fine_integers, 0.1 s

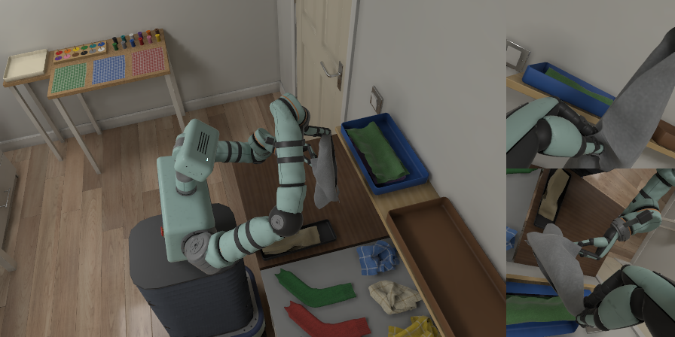R 508 -63 1366, 89 -10 -45, -28 64 -72, 0, tips 12 35 105, 18 39 104, 3 39 106. L 487 -27 1188, 29 -93 -23, -96 -29 -6, 0, tips 12 -37 105, 18 -44 106, 3 -39 105. Base. Camera 181 -884 2262, 8 64 -76, 97 -22 -9
50828,-6339,136626,-8254,19272,-6470,0,1180,3511,10509,1841,3911,10449,253,3867,10599,48734,-2744,118796,15987,-12454,13254,0,1233,-3750,10501,1789,-4359,10595,317,-3947,10544,0,0,0

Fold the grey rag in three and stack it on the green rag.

50817,-6794,136527,-6730,20218,-5916,43,1498,5833,9444,1537,2524,9725,417,3098,10096,48895,-2150,119381,16057,-13007,12927,11,1546,-6057,9481,1600,-2539,9718,426,-3275,10122,-11,-1,0
